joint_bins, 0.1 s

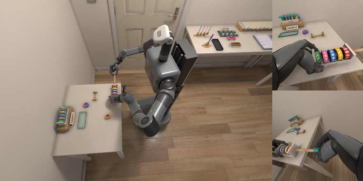R joints -38 41 13 124 -88 44 -163, 386 -224 29, 12 84 -52, 97 -22 -13, 13, tips 16 29 123, 25 60 124, 6 57 124, -14 43 56. L joints 89 68 -122 137 4 -39 143, 433 14 17, -8 -49 -87, -100 5 6, 28, tips 16 -16 123, 26 -76 125, 6 -45 63, -14 -42 56. Torso joints 606. Base. Camera 438 606 1105, -16 -48 -86, -96 27 3

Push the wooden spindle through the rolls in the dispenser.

129 128 126 129 125 127 131 0 128 128 128 128 128 128 128 128 128 128 128 128 128 128 128 128 128 128 128 34 128 128 128 128 128 128 128 128 128 128 128 128 128 128 128 128
